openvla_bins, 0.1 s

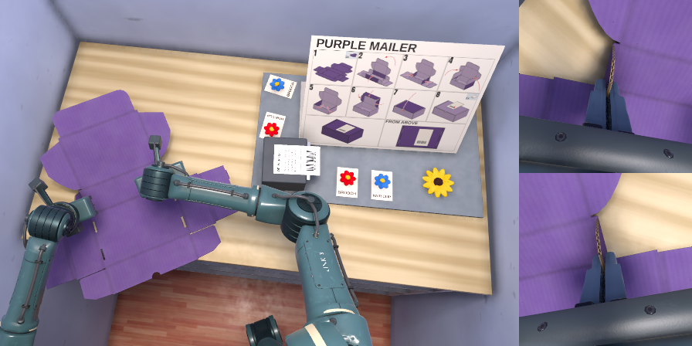R -235 9 1013, -15 -5 99, 92 -36 12, 2. L -438 89 989, -15 -4 99, 92 -37 13, 2. Base. Camera 1026, -1 -31 -95

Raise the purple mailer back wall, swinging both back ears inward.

131 135 129 135 123 128 1 131 135 128 137 124 129 0 128 128 128
